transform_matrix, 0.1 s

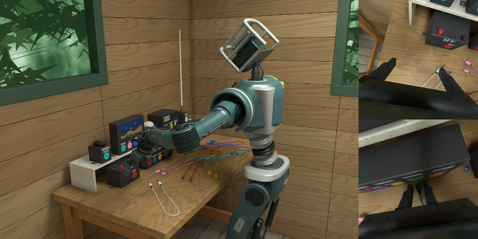R 578 -54 861, 50 0 -87, 1 -100 0, 27. L 439 397 964, 50 -1 -87, 0 -100 1, 110. Base. Camera -493 1423 1559, 53 -80 -26, -84 -55 -3
right matrix: 0.866 0.005 0.500 0.578 0.005 -1.000 0.001 -0.054 0.500 0.002 -0.866 0.861; gripper: 0.027
left matrix: 0.865 -0.003 0.502 0.439 0.002 -1.000 -0.009 0.397 0.502 0.009 -0.865 0.964; gripper: 0.110
base: 0.000 0.000 0.000

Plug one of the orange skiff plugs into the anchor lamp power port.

right matrix: 0.866 0.005 0.500 0.571 0.005 -1.000 0.001 -0.054 0.500 0.001 -0.866 0.868
left matrix: 0.865 -0.003 0.501 0.439 0.002 -1.000 -0.010 0.397 0.501 0.010 -0.865 0.964
